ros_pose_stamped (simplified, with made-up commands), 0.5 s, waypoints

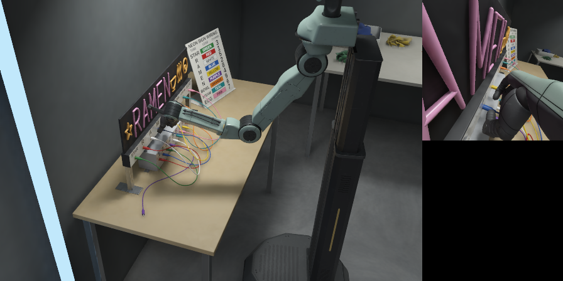R 723 -109 1028, 42 -11 -90, -19 -98 3, 16, tips 22 32 129, 23 80 131, 8 52 89, -13 49 79. Base. Camera 230 1709 2305, 11 -80 -59, -99 -14 0
pose: {position: {x: 0.7230, y: -0.1094, z: 1.0277}, orientation: {x: 0.971, y: -0.089, z: 0.218, w: 0.036}}
gripper: {position: 0.0156}
thumb: {thumb_x: 0.0218, thumb_y: 0.0316, thumb_z: 0.1290}
index: {index_x: 0.0229, index_y: 0.0803, index_z: 0.1307}
middle: {middle_x: 0.0083, middle_y: 0.0523, middle_z: 0.0892}
ring: {ring_x: -0.0133, ring_y: 0.0489, ring_z: 0.0792}
base: {forward: 0.0000, left: 0.0000, turn_left: 0.000}

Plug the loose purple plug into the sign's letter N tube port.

pose: {position: {x: 0.7095, y: 0.0467, z: 1.0434}, orientation: {x: 0.964, y: 0.130, z: 0.230, w: -0.015}}
gripper: {position: 0.0164}
thumb: {thumb_x: 0.0220, thumb_y: 0.0314, thumb_z: 0.1288}
index: {index_x: 0.0228, index_y: 0.0805, index_z: 0.1303}
middle: {middle_x: 0.0083, middle_y: 0.0522, middle_z: 0.0892}
ring: {ring_x: -0.0133, ring_y: 0.0489, ring_z: 0.0789}
